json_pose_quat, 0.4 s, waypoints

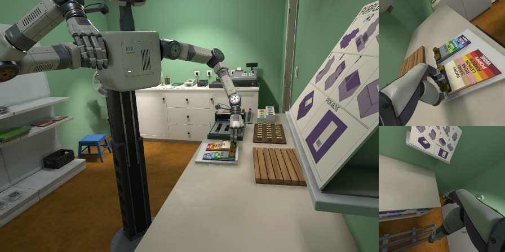R 456 -325 525, 0 0 -100, 100 0 0, 96, tips 15 -12 123, 21 106 124, 4 106 125, -13 107 122, -28 104 102. L 347 428 55, 0 0 -100, -70 71 0, 18, tips 14 -30 124, 23 -63 125, 6 -62 125, -10 -43 56, -22 -42 51. Base. Camera 1233 -605 559, -74 60 -29, 64 77 -5
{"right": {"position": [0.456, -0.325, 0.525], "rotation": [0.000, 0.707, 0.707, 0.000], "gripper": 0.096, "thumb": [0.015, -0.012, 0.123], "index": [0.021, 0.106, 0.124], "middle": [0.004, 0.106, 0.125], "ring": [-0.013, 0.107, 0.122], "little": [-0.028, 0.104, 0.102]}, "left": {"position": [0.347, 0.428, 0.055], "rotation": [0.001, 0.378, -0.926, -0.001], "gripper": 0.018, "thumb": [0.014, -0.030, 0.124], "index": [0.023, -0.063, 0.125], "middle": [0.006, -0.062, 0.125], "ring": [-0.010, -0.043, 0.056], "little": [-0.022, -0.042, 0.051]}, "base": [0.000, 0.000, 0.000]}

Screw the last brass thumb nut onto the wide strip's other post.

{"right": {"position": [0.456, -0.326, 0.524]}, "left": {"position": [0.347, 0.427, 0.055], "rotation": [0.004, 0.031, -1.000, 0.000], "gripper": 0.002, "thumb": [0.013, -0.043, 0.120], "index": [0.023, -0.058, 0.124], "middle": [0.006, -0.059, 0.124]}}
